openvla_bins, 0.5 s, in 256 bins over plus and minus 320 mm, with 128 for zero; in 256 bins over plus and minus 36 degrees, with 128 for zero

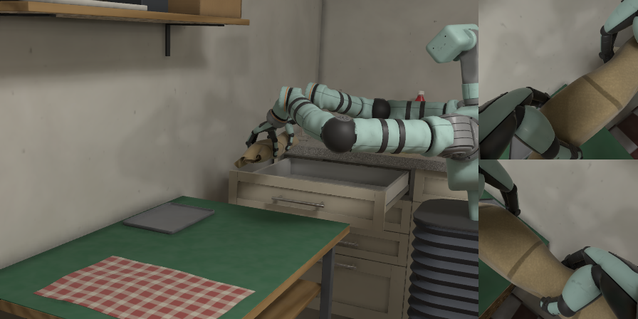R 133 -42 1970, -11 99 4, -89 -12 45, 35, tips 12 15 104, 18 60 105, 4 64 104. L 76 -23 1862, 5 93 35, 89 12 -44, 56, tips 12 -3 105, 18 -71 105, 4 -72 105. Base. Camera 1369, 3 -98 -20

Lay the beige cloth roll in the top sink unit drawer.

128 128 128 128 128 128 63 128 128 128 128 128 128 128 128 128 128 128 128 128 128 128 131 128 128 128 128 128 128 128 128 128 129 121 128
